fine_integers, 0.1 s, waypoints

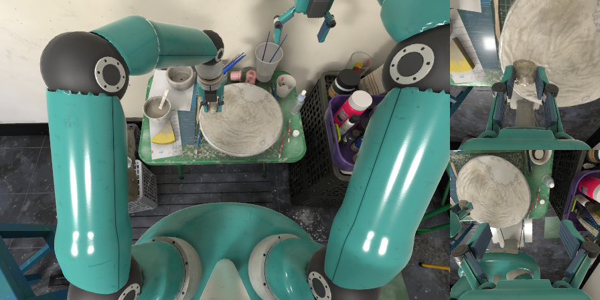R 577 -191 335, 0 0 -100, 0 -100 0, 96. L 524 28 130, 0 0 -100, 0 -100 0, 30. Camera 119 -1 736, 39 -1 -92, -2 -100 0
57655,-19067,33473,-31412,2,29,9600,52363,2832,13026,-31383,-26,-22,3020

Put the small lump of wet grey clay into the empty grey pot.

57663,-19070,33508,-31412,3,13,9600,54334,4023,12993,-31418,7,13,2983
